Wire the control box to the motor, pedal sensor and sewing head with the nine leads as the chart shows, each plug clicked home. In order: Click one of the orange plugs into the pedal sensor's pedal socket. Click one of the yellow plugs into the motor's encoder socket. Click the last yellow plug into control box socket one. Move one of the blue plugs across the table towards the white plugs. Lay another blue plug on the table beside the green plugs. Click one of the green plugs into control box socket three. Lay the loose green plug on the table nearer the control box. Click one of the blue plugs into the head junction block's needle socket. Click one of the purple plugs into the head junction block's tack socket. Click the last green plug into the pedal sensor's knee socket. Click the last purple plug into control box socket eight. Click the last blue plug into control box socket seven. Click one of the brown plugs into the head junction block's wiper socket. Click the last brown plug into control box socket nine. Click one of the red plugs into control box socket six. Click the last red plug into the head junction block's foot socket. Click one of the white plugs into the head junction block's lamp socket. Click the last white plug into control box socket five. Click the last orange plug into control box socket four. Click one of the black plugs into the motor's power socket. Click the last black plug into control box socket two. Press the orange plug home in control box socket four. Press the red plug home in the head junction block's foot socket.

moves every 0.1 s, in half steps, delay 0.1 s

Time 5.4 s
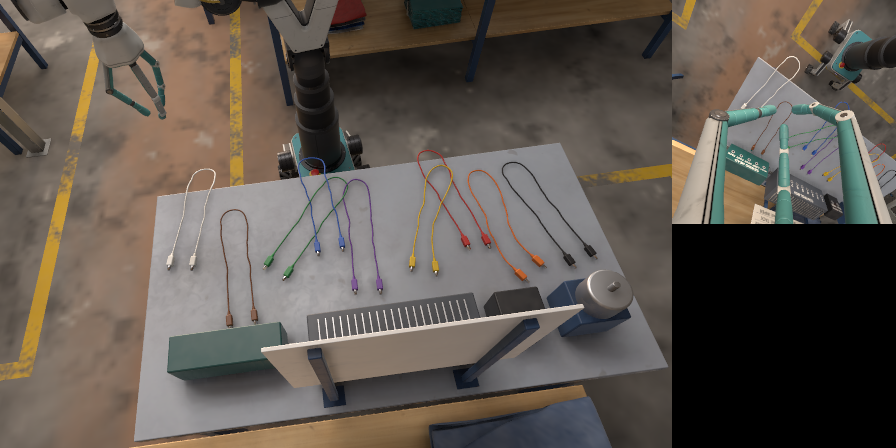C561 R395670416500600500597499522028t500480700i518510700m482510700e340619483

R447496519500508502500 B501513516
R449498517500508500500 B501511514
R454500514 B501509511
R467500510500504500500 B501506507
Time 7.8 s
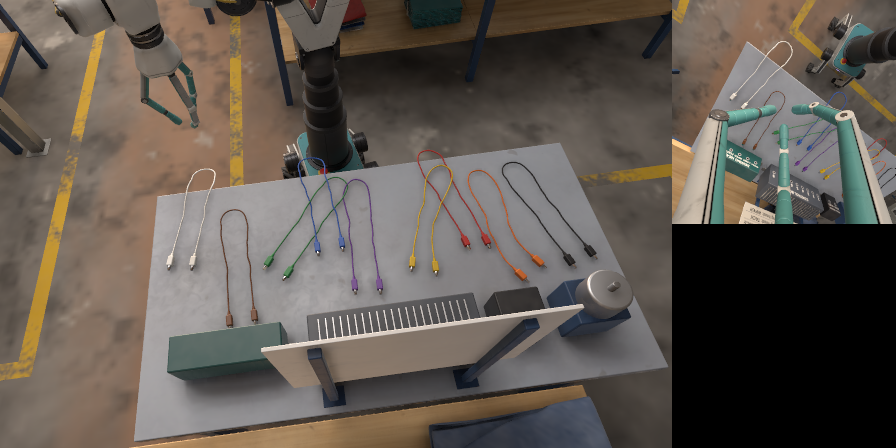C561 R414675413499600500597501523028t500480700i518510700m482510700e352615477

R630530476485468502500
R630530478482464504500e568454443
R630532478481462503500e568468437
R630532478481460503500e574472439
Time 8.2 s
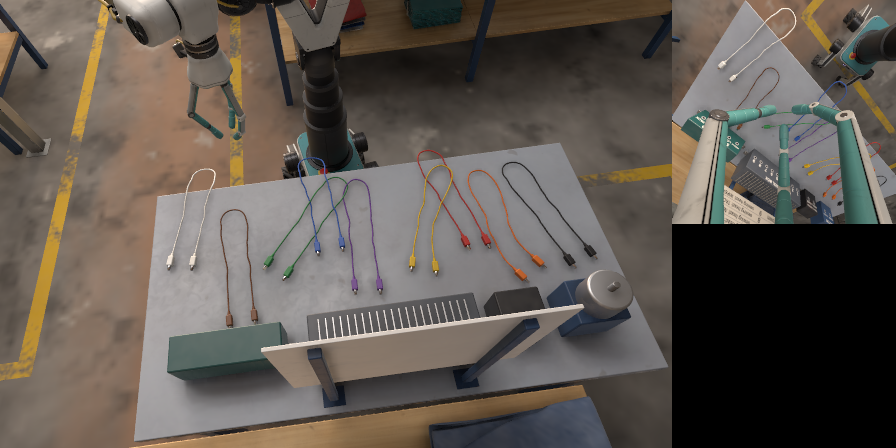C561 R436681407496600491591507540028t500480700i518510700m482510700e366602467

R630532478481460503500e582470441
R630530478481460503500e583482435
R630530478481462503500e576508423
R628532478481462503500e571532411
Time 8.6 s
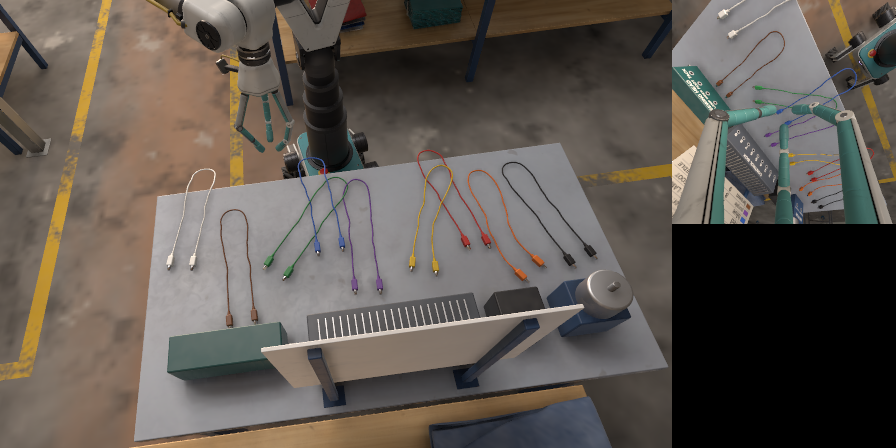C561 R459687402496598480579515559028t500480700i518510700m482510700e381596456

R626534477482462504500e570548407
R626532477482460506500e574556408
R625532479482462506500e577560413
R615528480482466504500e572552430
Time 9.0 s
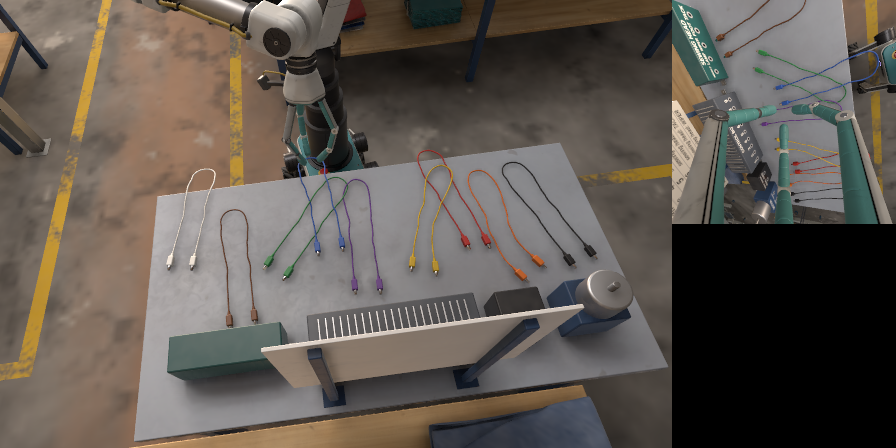C561 R481693397499595469563525574028t500480700i518510700m482510700e396601441

R599524485485470502500e557568432
R588522488487472503500e541610422
R573518490487476501500e533656414
R548514490e518644432
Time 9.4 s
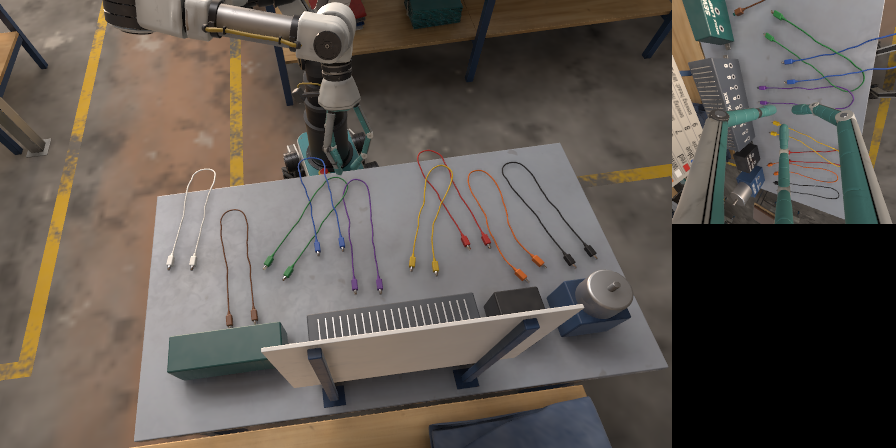C561 R498697394503592462547533582028t500480700i518510700m482510700e408613428

R522504493494494498500e505590464
hold
hold
hold
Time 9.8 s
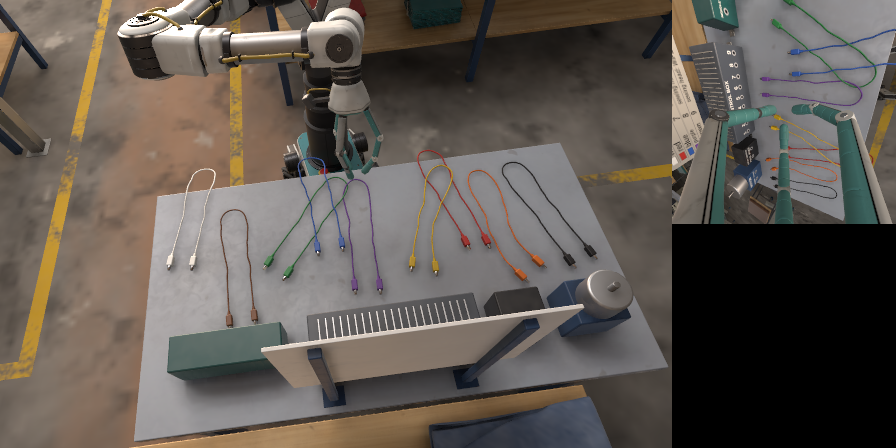C561 R503698392505591459544535583028t500480700i518510700m482510700e411631419

hold
hold
hold
R501498504
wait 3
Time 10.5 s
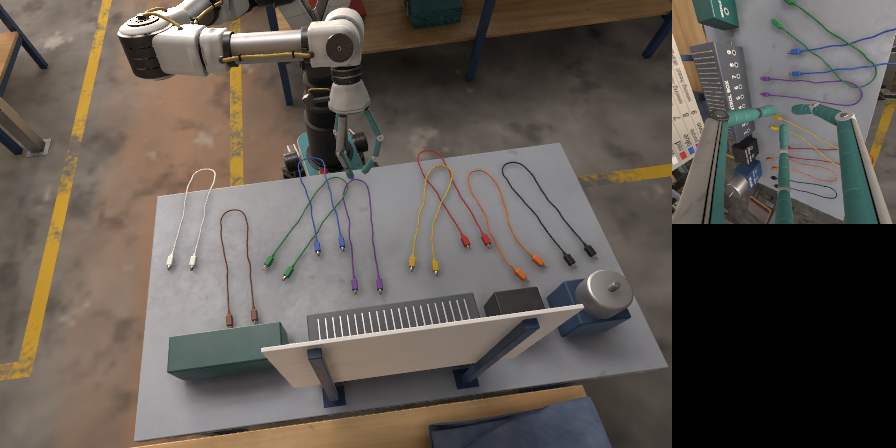C561 R503699392505591459544535583028t500480700i518510700m482510700e411631419

R501500502
R501502502
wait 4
R501496504
Re498502501
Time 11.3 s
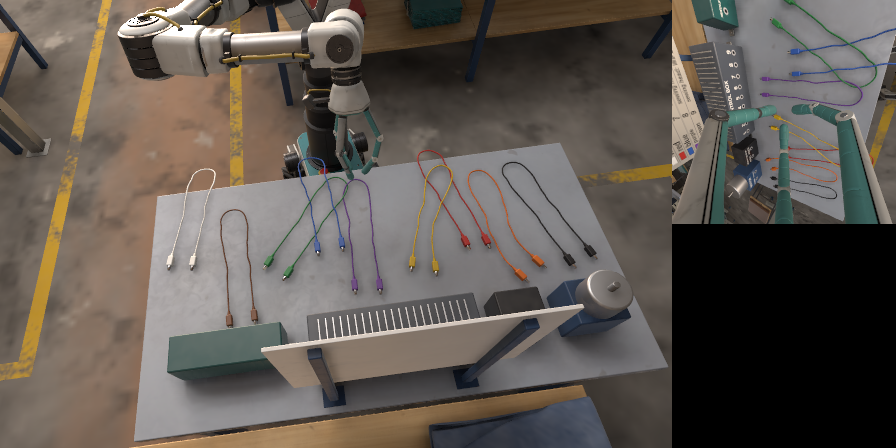C561 R503699392505591459544535583028t500480700i518510700m482510700e411631419

Re498508501
R501496502e498516499
Re497524497
Re497528495
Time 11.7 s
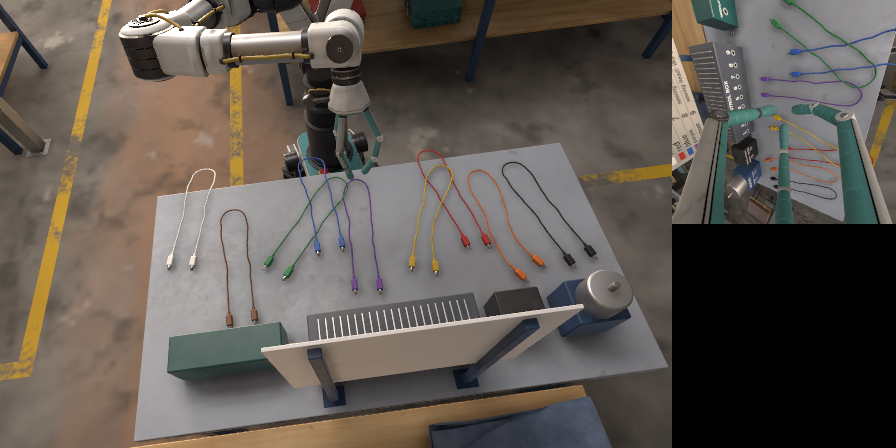C561 R502699392505591459544535583028t500480700i518510700m482510700e411632419

Re498532493
Re500530494
R503498503e500534492
Re500532492
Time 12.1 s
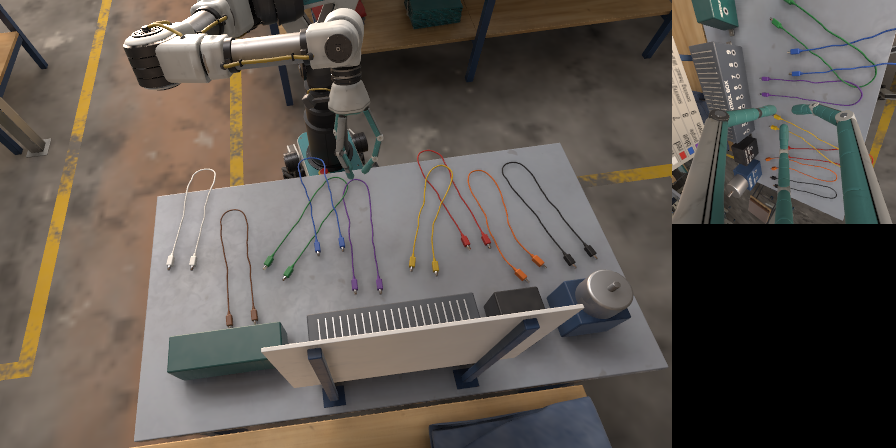C561 R503699392505591459544535583028t500480700i518510700m482510700e411637418

Re500530492
R501498502
Re499516496
hold
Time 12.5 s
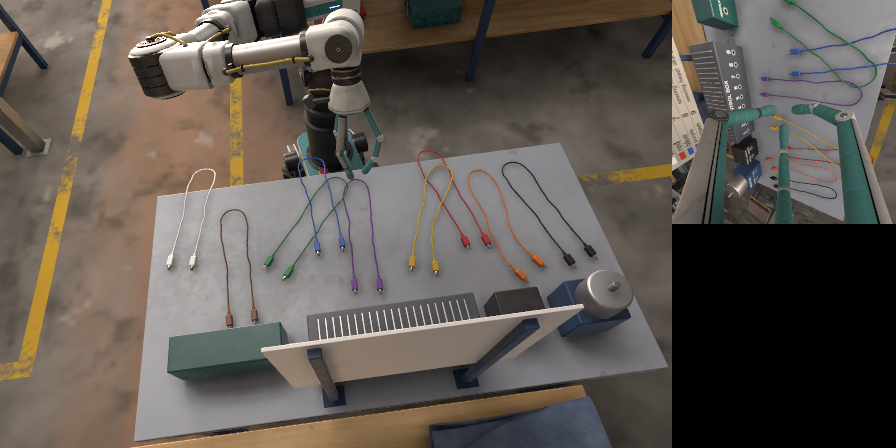C561 R503699392505591459544535583028t500480700i518510700m482510700e411641417

hold
hold
hold
B500500501
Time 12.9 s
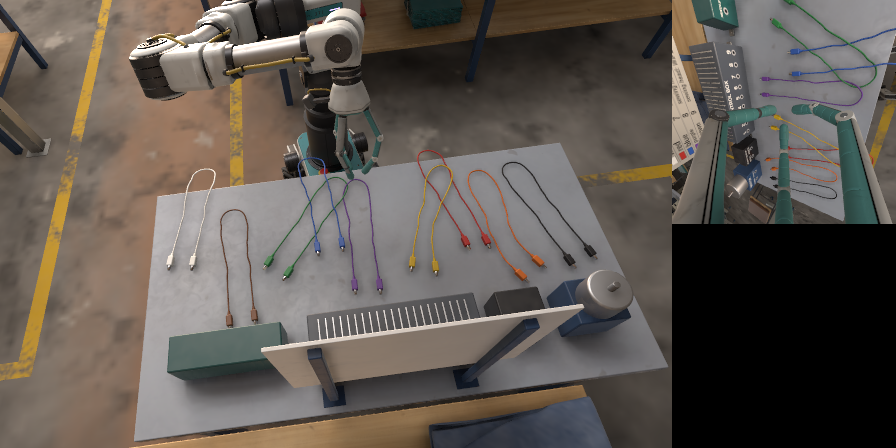C561 R503699392505591459544535583028t500480700i518510700m482510700e411642417

B501503507
B502508517
B503514528
B505519540
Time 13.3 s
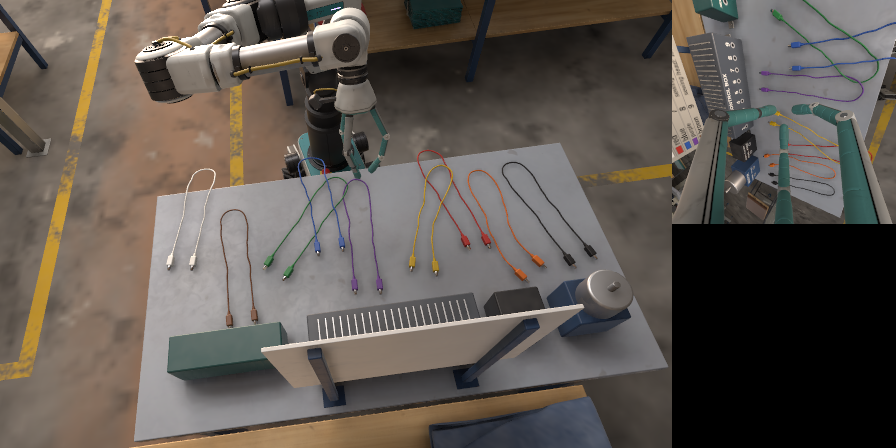C561 R509699393507591459541535584028t500480700i518510700m482510700e416642415

B506524550
B507527559
B507530566
B507533572
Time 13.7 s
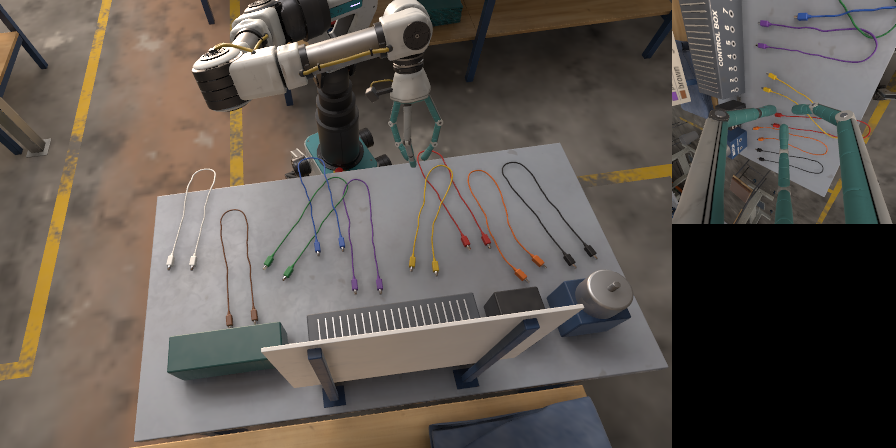C561 R542699401513591461527535590028t500480700i518510700m482510700e444642408

B508536576
B508537579
B508537579
B508536578
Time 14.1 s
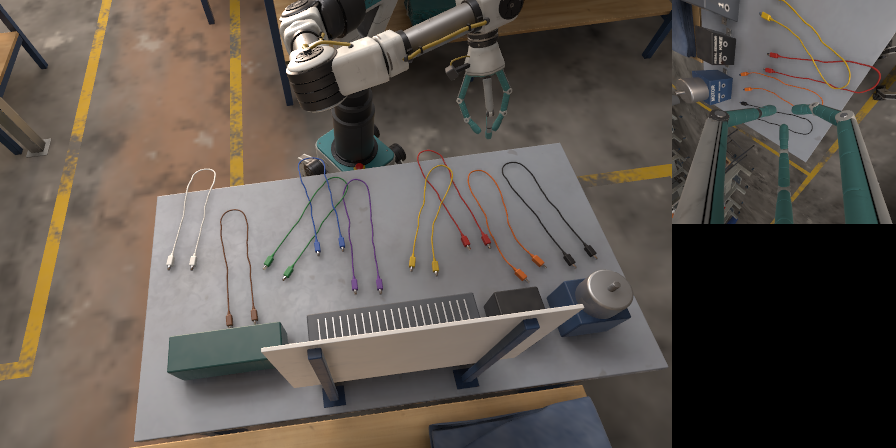C561 R586699421521591465506535593028t500480700i518510700m482510700e488642406

B508535575
B507532570
B506529564
B506526556
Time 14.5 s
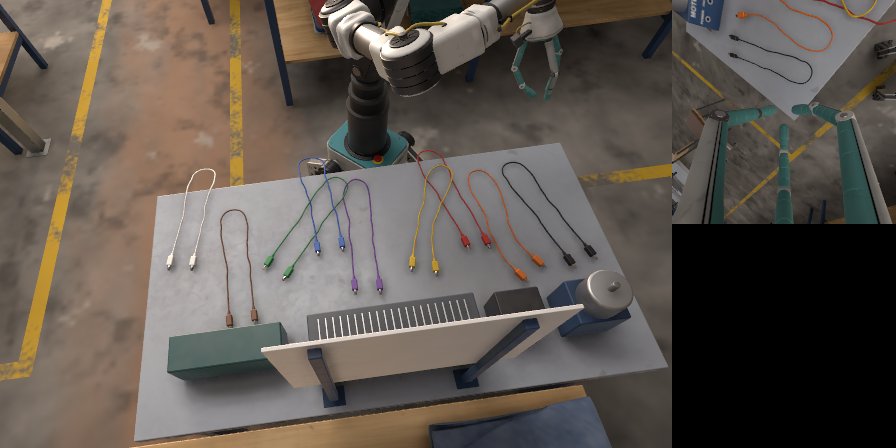C561 R622699450528591470486535593028t500480700i518510700m482510700e530642413

B505522547
B504517537
B503511525
B502506513
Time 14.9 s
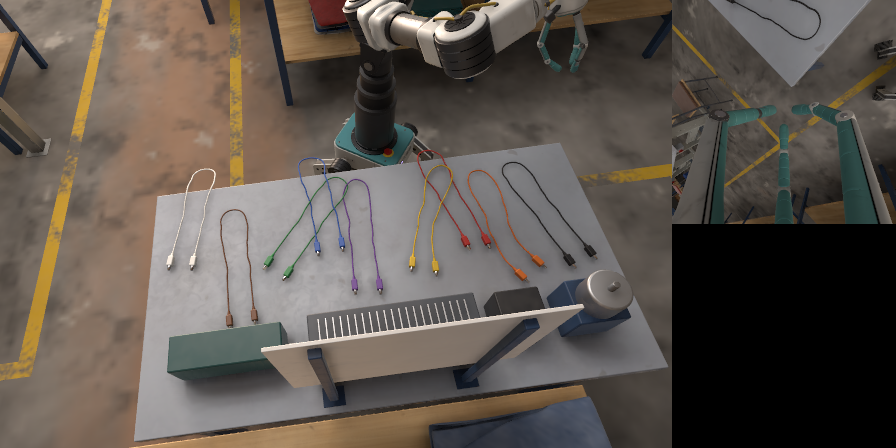C561 R641699470532591474474535590028t500480700i518510700m482510700e556642423

hold
hold
hold
hold
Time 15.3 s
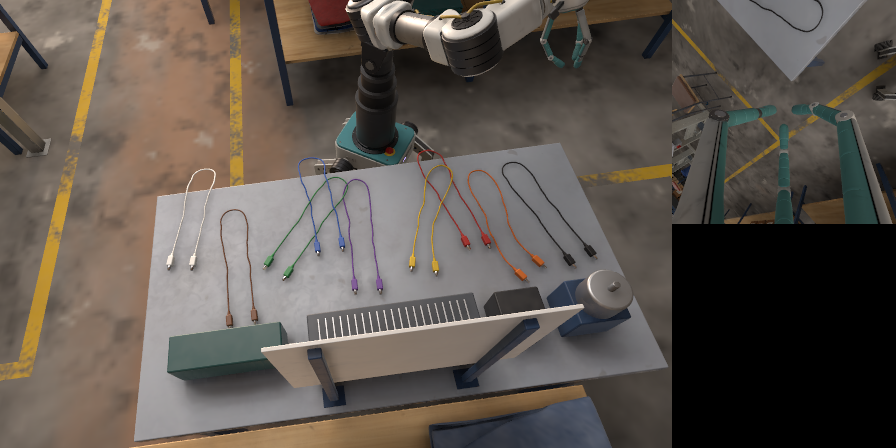C561 R642699472532591474472535590028t500480700i518510700m482510700e560642424

hold
hold
hold
hold
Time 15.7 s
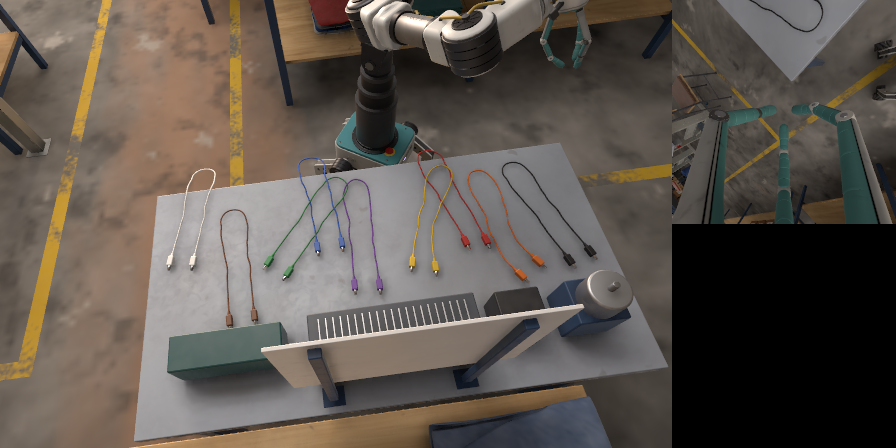C561 R642699472532591474472535590028t500480700i518510700m482510700e560642425

hold
R493504481e473490490
R485510455e445478481
R473518423497498499500e422484470
R464524400493496500500e411508455
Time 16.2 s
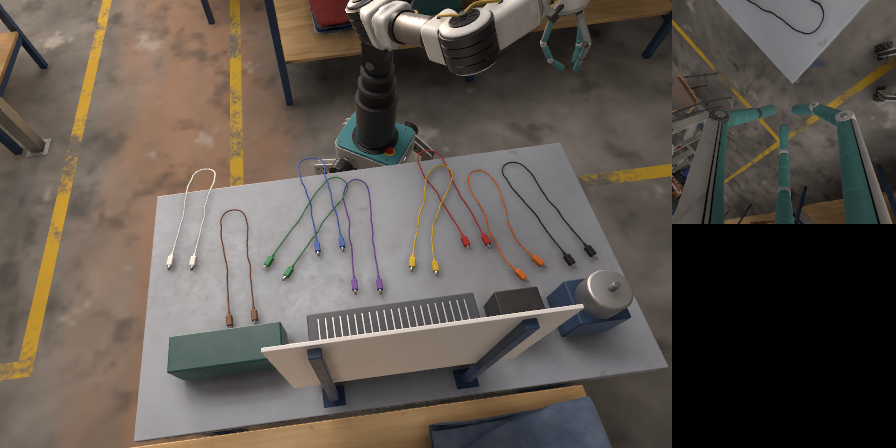C561 R642700469532591474472535589028t500480700i518510700m482510700e557640424

R461530386488494500500e411530451
R462532381484494500500e409526456
R461534379481492499500e408518466
R461532382481492499500e410522469
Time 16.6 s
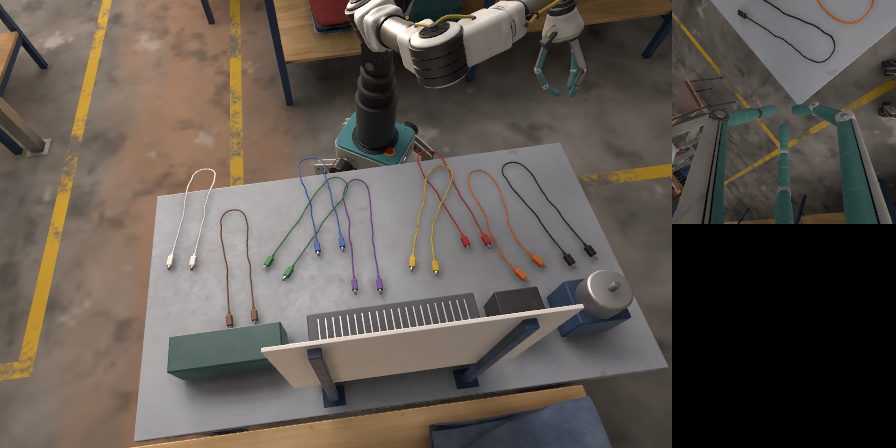C561 R636705450533589470470540587028t500480700i518510700m482510700e542642416

R461530382481492499500e410532469
R460532380479492501500e413544470
R461532379478492499500e409550472
R460532380478490499500e412556477
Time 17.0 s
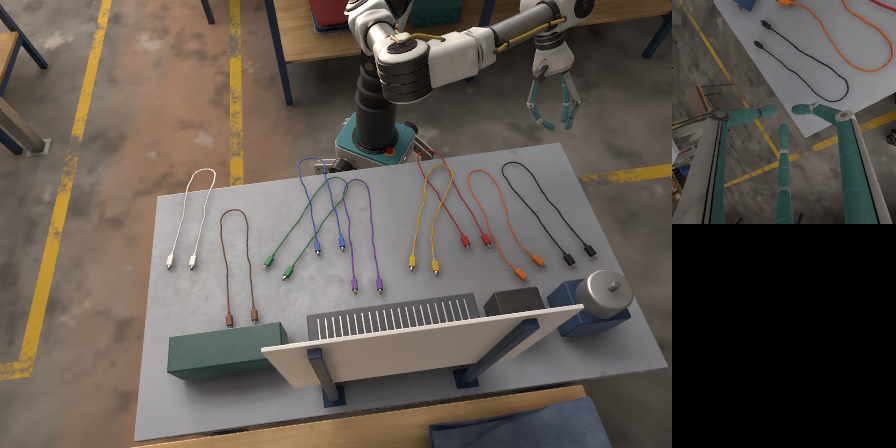C561 R629711428535586462466549580028t500480700i518510700m482510700e526647411

R460532380478492499500
R460532380479492501500
R460532380481492499500
R461532382481492499500
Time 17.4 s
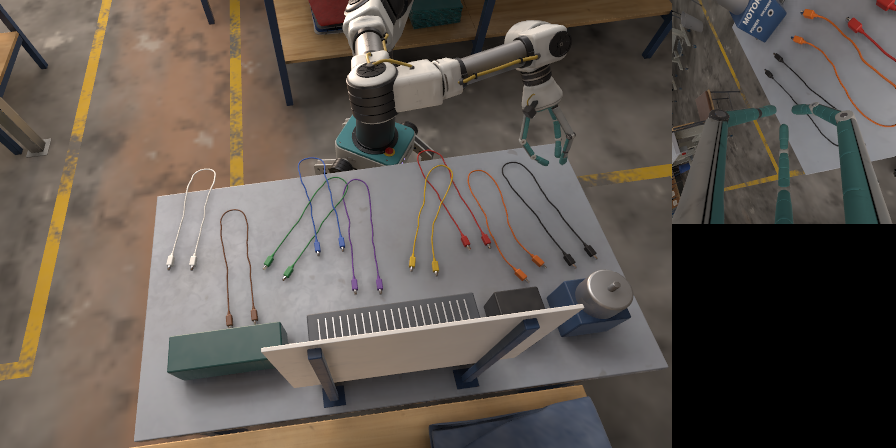C561 R623717405538580454462559571028t500480700i518510700m482510700e511655408

R460534380480492498500
R462534381478492499500
R465538381481492499500
R471538387484494500500
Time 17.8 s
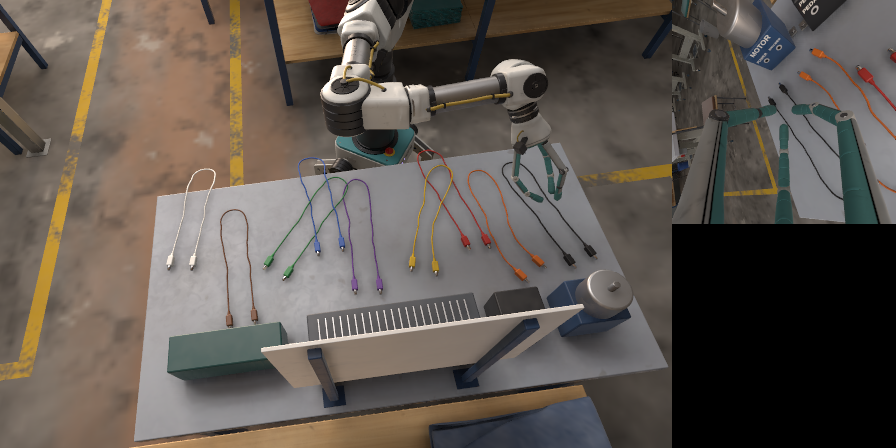C561 R616723384541575448459566562028t500480700i518510700m482510700e498663408

R483540408490496499500
R496538435
R502524464
R502510487
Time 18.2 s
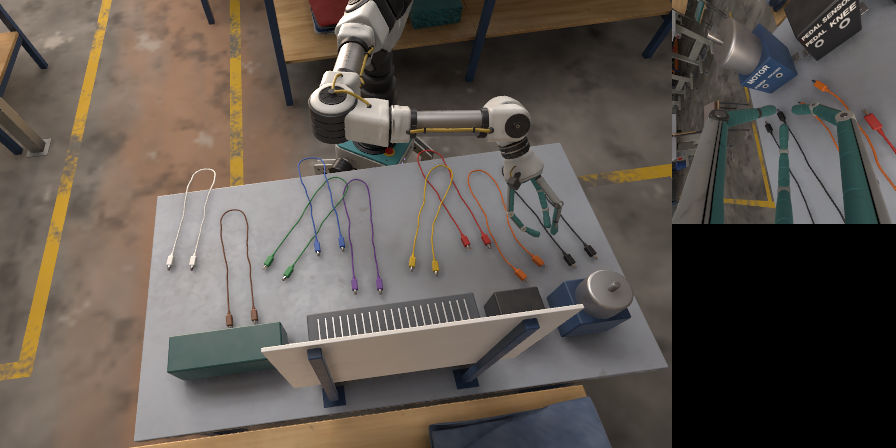C561 R613730366543571444457570556028t500480700i518510700m482510700e493668408

hold
hold
hold
hold
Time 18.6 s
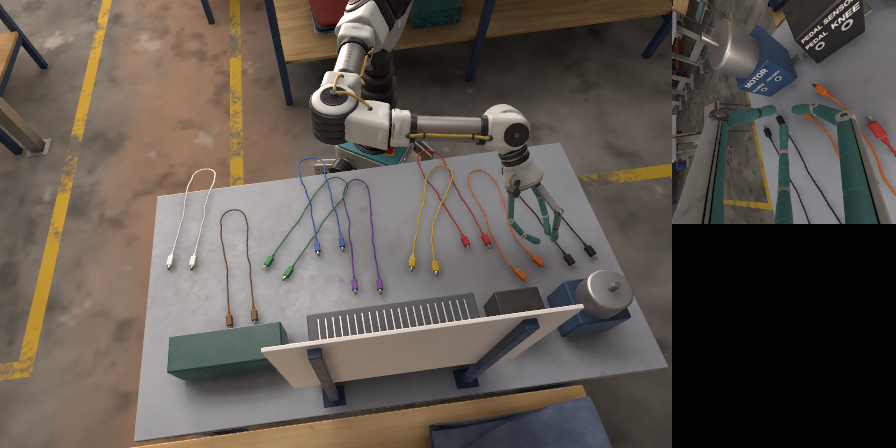C561 R613732364543571444457571556028t500480700i518510700m482510700e493668408

R499496503
R501494502
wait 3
R494514510
R490534515e497502502
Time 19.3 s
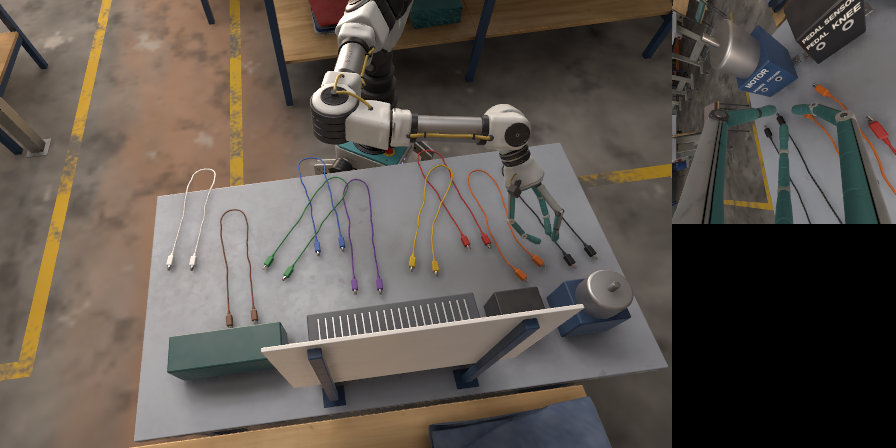C561 R613731364543571444457571556028t500480700i518510700m482510700e493668408

R489562513e503502501
R495576508
R501576502
R505562497e526494494
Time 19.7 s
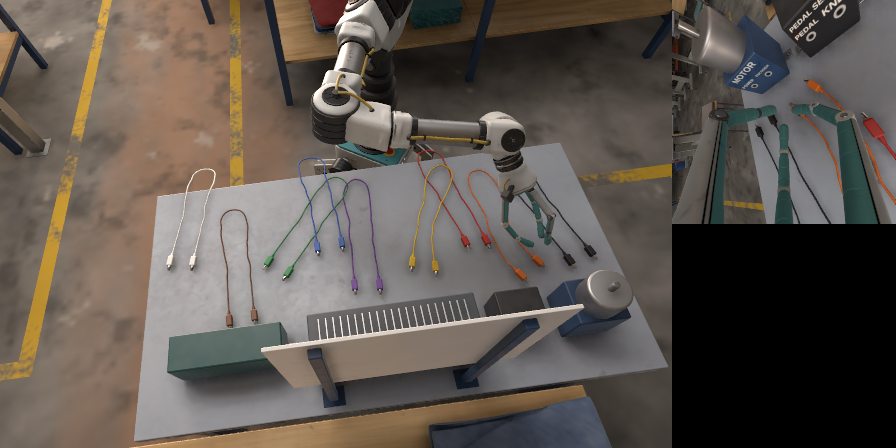C561 R612740365543571444457571556028t500480700i518510700m482510700e494668408

R504536495e521492499
R502514499e511494498
Re504498500
hold
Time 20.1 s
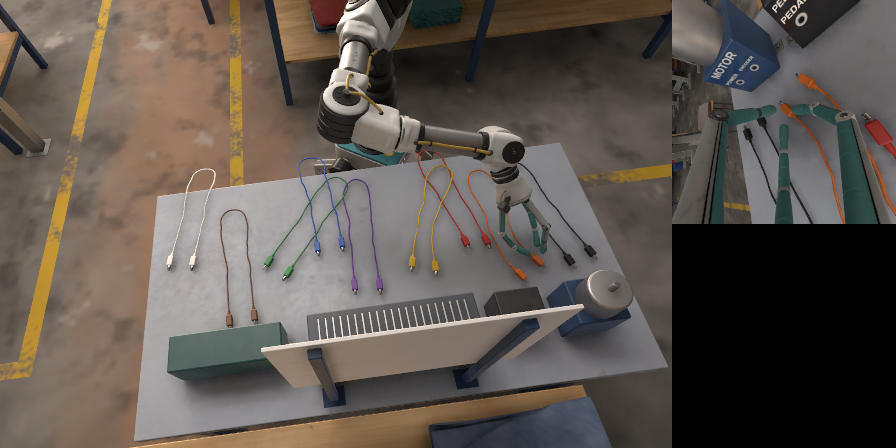C561 R613749364543571444457571556028t500480700i518510700m482510700e497667407

hold
hold
R508510493498502501500
R516524484498504501500t500504500i497498500m503498500
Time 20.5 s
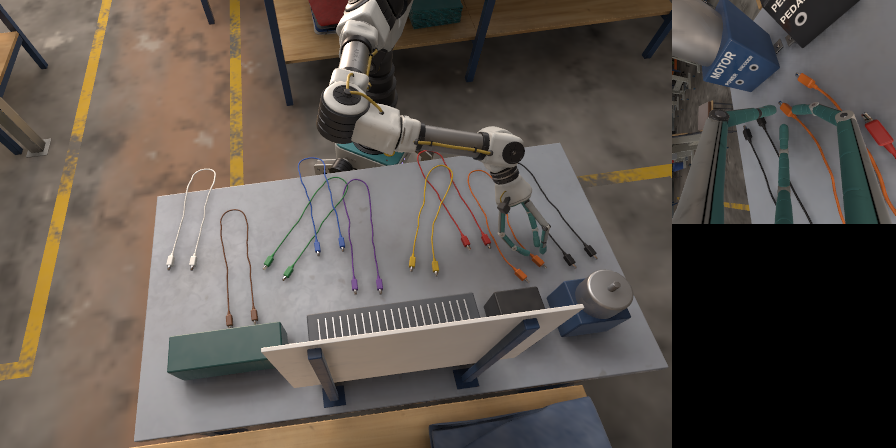C561 R613749364543571444457571556028t500480700i518510700m482510700e497667407

R518536480t500506500i495497500m505497500e550488494
R515536482t500506500i495497500m505497500e544488495
R507522491t500506500i495497500m505497500e528490497
Rt500506500i495497500m505497500
